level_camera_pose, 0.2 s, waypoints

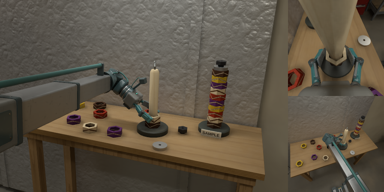R 48 440 1082, 76 57 -31, -38 0 -92, 70. Camera 506, 1 31 95, 100 -3 0
R512610520576557469462500408070

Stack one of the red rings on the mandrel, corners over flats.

R504610524
